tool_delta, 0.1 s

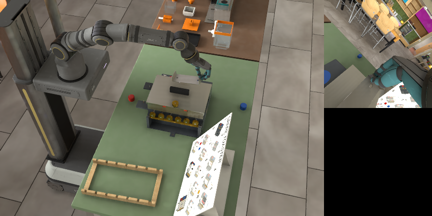R 139 1196 1175, -5 100 1, 97 5 -26, 0, tips 14 32 104, 17 43 105, 4 42 105. Base. Camera 1458, -2 77 64, 100 3 0

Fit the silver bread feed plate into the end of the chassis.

R503485500502500490500t500518492i500490496m500495498 B500500500
